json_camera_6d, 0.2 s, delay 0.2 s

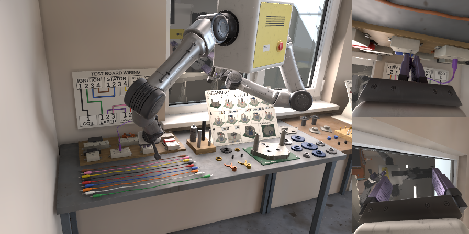R 159 -289 1436, -73 -63 26, 12 -49 -86, 94. L -142 124 1327, -26 41 88, -94 9 -32, 9. Base. Camera 1411, 3 -94 -35
{"right": {"position": [0.159, -0.289, 1.436], "rotation": [-0.669, 0.603, -0.434, 0.118, -0.491, -0.863], "gripper": 0.094}, "left": {"position": [-0.142, 0.124, 1.327], "rotation": [0.214, 0.909, -0.358, -0.942, 0.094, -0.324], "gripper": 0.009}, "base": [0.000, 0.000, 0.000]}

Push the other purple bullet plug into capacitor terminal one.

{"right": {"position": [0.159, -0.289, 1.436], "rotation": [-0.669, 0.603, -0.434, 0.118, -0.491, -0.863], "gripper": 0.094}, "left": {"position": [-0.143, 0.129, 1.329], "rotation": [0.213, 0.909, -0.358, -0.942, 0.093, -0.323], "gripper": 0.000}, "base": [0.000, 0.000, 0.000]}
